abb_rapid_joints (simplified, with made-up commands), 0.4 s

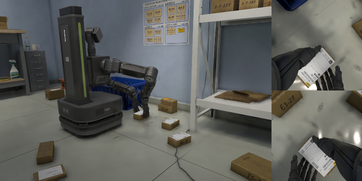R joints 74 61 -122 108 -118 29 -32, 415 -206 85, 12 82 -56, 17 -57 -80, 24, tips 57 74 72, 27 107 93, 5 115 98, -17 108 94, -38 91 81. L joints 52 -3 -95 76 -138 61 -1, 417 -203 85, 15 -81 -56, -15 -58 80, 24, tips 58 -74 73, 26 -106 94, 5 -114 99, -17 -107 94, -38 -90 82. Torso joints 57. Base. Camera -908 -1395 673, 71 67 -22, 68 -73 -3
T_ROB_R: MoveAbsJ [74.0,60.9,-121.6,107.8,-117.7,29.0,-32.1], v10, fine, tool0;
T_ROB_R: g_MoveTo 24.3;
T_ROB_R: Set_thumb [57.2,73.9,72.4];
T_ROB_R: Set_index [26.7,107.0,93.1];
T_ROB_R: Set_middle [4.9,114.7,98.1];
T_ROB_R: Set_ring [-17.3,108.3,93.9];
T_ROB_R: Set_little [-37.9,90.8,81.5];
T_ROB_L: MoveAbsJ [52.4,-3.4,-94.8,75.7,-138.3,61.0,-1.5], v10, fine, tool0;
T_ROB_L: g_MoveTo 23.5;
T_ROB_L: Set_thumb [57.8,-73.7,72.8];
T_ROB_L: Set_index [26.3,-106.1,94.0];
T_ROB_L: Set_middle [4.7,-113.6,98.7];
T_ROB_L: Set_ring [-17.4,-107.4,94.4];
T_ROB_L: Set_little [-38.1,-90.1,82.1];
Set_torso [57.3];
Set_base [0.0,0.0,0.0];

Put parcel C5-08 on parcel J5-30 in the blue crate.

T_ROB_R: MoveAbsJ [82.6,68.1,-119.2,118.2,-110.8,37.9,-35.8], v150, fine, tool0;
T_ROB_R: g_MoveTo 20.3;
T_ROB_R: Set_thumb [57.7,73.7,72.4];
T_ROB_R: Set_index [25.7,103.6,95.3];
T_ROB_R: Set_middle [4.8,109.7,101.8];
T_ROB_R: Set_ring [-17.3,103.3,96.9];
T_ROB_R: Set_little [-37.9,87.9,83.3];
T_ROB_L: MoveAbsJ [58.2,-1.6,-90.8,86.3,-134.4,69.5,1.6], v150, fine, tool0;
T_ROB_L: g_MoveTo 20.2;
T_ROB_L: Set_thumb [58.0,-73.6,72.5];
T_ROB_L: Set_index [25.7,-103.4,95.5];
T_ROB_L: Set_middle [4.8,-109.5,101.1];
T_ROB_L: Set_ring [-16.4,-102.5,97.3];
T_ROB_L: Set_little [-37.5,-87.3,83.6];
Set_base [0.1,0.1,0.0];
